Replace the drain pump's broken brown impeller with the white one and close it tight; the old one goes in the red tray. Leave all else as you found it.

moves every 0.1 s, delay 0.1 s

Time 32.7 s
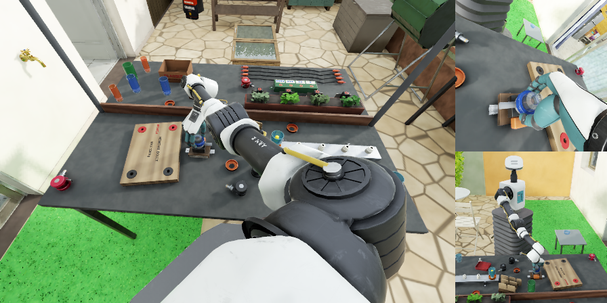C554 R465662383499600500441500419048t517516624i525579626m506578626r490543556l478542551e499591333 E457554

R501499498499516499500t500495500i499504500m500504500
R501499497499524499500t499492500i499507500m500507500r500500503l501498502
R501498497500532500500t499494500i499506500m500505500r500499503l500499502
R500497497500537500500t499497500i500503500r500498507l501498506
R500497497500542501500r500499504
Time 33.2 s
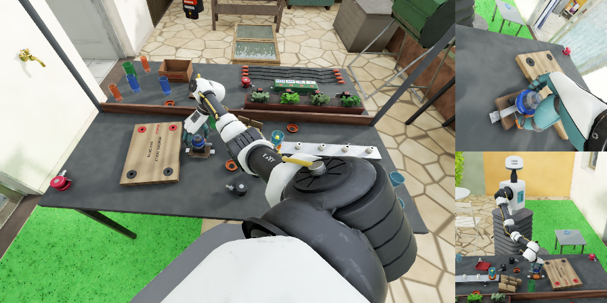C554 R465662382501600500413500451063t516508624i524587626m506585626r490541559l478540554e515608324 E457554

R499497498500548501500t499500500i500499500l500499503
R500498498500552500500i500499500r500500502l500500502
R499498498500555500500l500500502
R499498498500555501500r500500502l501499502
R499498498501556501500r500500502l500500502
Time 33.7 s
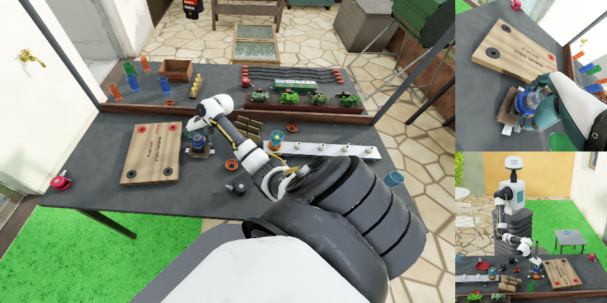C554 R465662382500600499406500535063t515508624i524586626m506585626r490541564l478539558e529622308 E457554

R499498499501556500500r500500502
R499498499500556499500l500500501
R499498500500555499500r500499501
R499500499500556499500
R499499499500556499500
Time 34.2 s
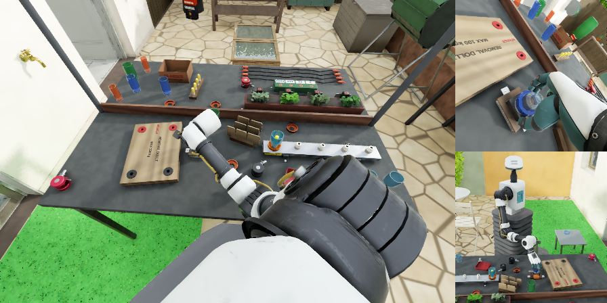C554 R465662382499600500473500596063t515508624i524586626m506585626r490540566l478539560e516628293 E457554

R499499499500556499500
R499498500500555498500
R499498499500556498500
R499498499500556498500
R499498499499556499500
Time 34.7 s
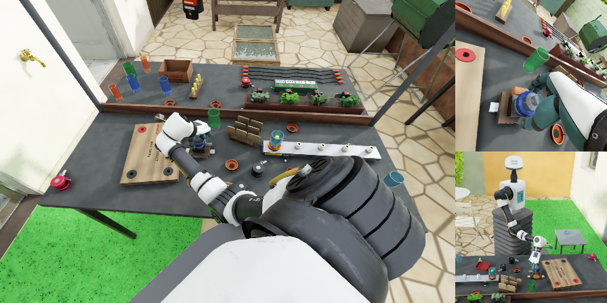C554 R466662383499600501562500579063t515508624i524586626m506585626r490540566l478539560e496621296 E457554

R499497499499555499500
R499497499500552499500
R500497498500549499500
R500497498500540499500
R501496498500530500500t500506500i500495500m500494499
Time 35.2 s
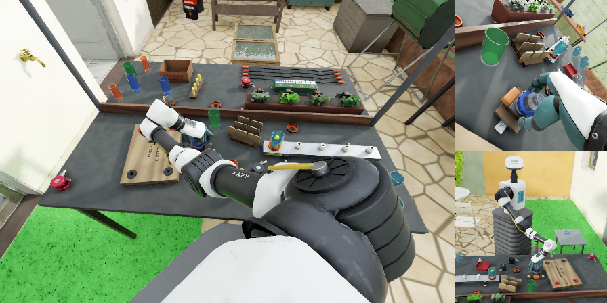C554 R465662382500600500600500507063t515508624i524586626m506585626r490540566l478539560e481601313 E457554

R501497498500516500500t500512500i500489500m500488499
Rt500512500i500489500m500488500
R500498498500499500500t500501500i500500499m501500500
R500498498500495500500t500506499i500501499m500499499r500500499l501500499
R500498498500488500500t501513498i499497499m500496498r500500497l501500497
